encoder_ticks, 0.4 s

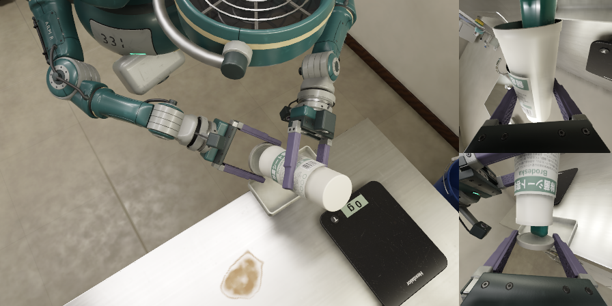R joints 64 -21 -78 64 -102 39 13, 258 323 71, -7 87 -49, 84 -22 -50, 73. L joints 106 129 -111 137 -135 20 -109, 338 393 159, 97 2 -25, -17 79 -59, 62. Torso joints 549. Camera 576 310 736, -43 -9 -90, -21 98 0
2776,1807,1156,2771,893,2487,2190,73,3259,3520,789,3610,507,2274,812,62,549

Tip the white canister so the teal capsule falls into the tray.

2777,1802,1159,2761,898,2488,2183,64,3103,3431,894,3513,707,2238,785,52,549
